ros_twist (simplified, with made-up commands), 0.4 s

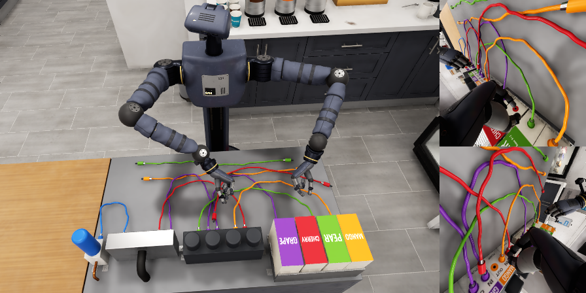R 609 11 971, 86 -2 -51, -18 92 -34, 0, tips 12 42 124, 18 51 125, 6 43 69, -10 41 60, -21 40 55. L 596 357 972, 82 20 -54, 7 90 43, 5, tips 15 -32 124, 16 -61 125, 6 -43 74, -10 -40 66, -21 -39 59. Base. Camera 1167 -15 2052, -62 2 -79, 5 100 -2

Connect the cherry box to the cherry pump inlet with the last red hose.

right_twist: {linear: {x: 0.000, y: 0.000, z: 0.000}, angular: {x: 0.00, y: 0.00, z: 0.00}}
right_gripper: {position: 0.000}
right_thumb: {thumb_x: 0.000, thumb_y: 0.000, thumb_z: 0.000}
right_index: {index_x: 0.000, index_y: 0.003, index_z: 0.001}
right_middle: {middle_x: 0.000, middle_y: 0.003, middle_z: -0.002}
right_ring: {ring_x: -0.002, ring_y: 0.002, ring_z: 0.002}
right_little: {little_x: -0.001, little_y: 0.002, little_z: 0.002}
left_twist: {linear: {x: -0.063, y: 0.062, z: 0.007}, angular: {x: -0.14, y: 0.05, z: 0.69}}
left_gripper: {position: 0.000}
left_thumb: {thumb_x: -0.002, thumb_y: 0.013, thumb_z: 0.006}
left_index: {index_x: -0.002, index_y: -0.014, index_z: 0.008}
left_middle: {middle_x: 0.000, middle_y: -0.001, middle_z: 0.004}
left_ring: {ring_x: -0.001, ring_y: 0.000, ring_z: 0.003}
left_little: {little_x: 0.000, little_y: 0.003, little_z: 0.000}
cmd_vel: {linear: {x: 0.000, y: 0.000}, angular: {z: 0.000}}
